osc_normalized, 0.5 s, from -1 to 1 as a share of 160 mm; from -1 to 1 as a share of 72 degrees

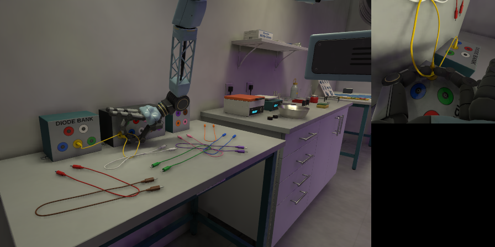R 845 174 55, 41 75 -51, 5 54 84, 3, tips 0 -16 160, 30 127 155, 0 11 162, -30 122 159. Camera 68 702 330, 62 -74 -24, -76 -65 2

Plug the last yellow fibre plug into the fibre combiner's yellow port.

[0.014, -0.008, 0.007, 0.000, 0.000, 0.000, 1.00, 0.000, 0.000, 0.000, 0.000, 0.000, 0.000, 0.000, 0.000, 0.000, 0.000, 0.000, 0.000]
